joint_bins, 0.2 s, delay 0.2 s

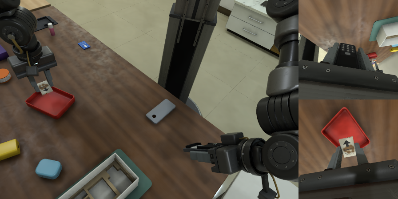R joints 46 49 -79 75 -59 -20 56, 449 -430 83, 0 0 -100, 78 -62 0, 33. L joints 44 -13 26 31 5 -93 22, 570 86 127, -31 -49 -82, 58 -78 24, 49. Torso joints 944. Base. Camera 827 -41 588, -64 -7 -77, -22 97 10

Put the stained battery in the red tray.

126 124 127 119 133 130 123 2 128 128 128 128 128 128 128 92 128 128 128 128
